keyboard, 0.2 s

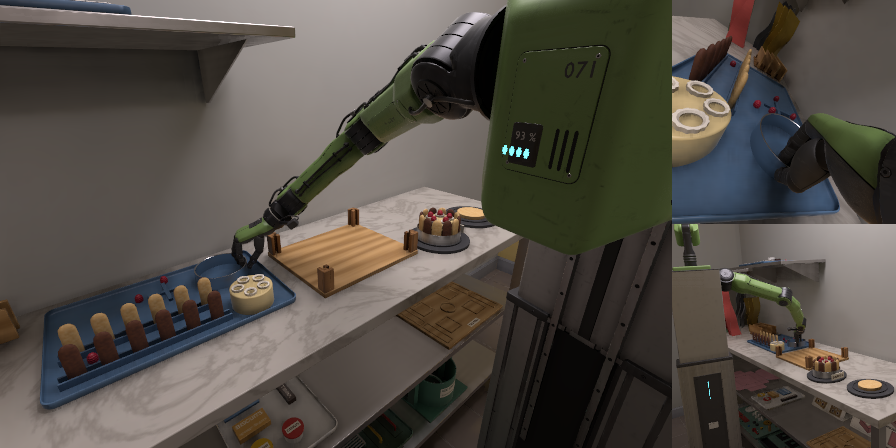R -261 470 835, -20 98 -4, -96 -20 -21, 0, tips 15 41 123, 21 52 125, 5 53 125, -12 60 121. Base. Camera 1323, -1 39 92, 100 3 0

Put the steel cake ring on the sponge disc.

> a1 r22 w1 ring 0 -1 0
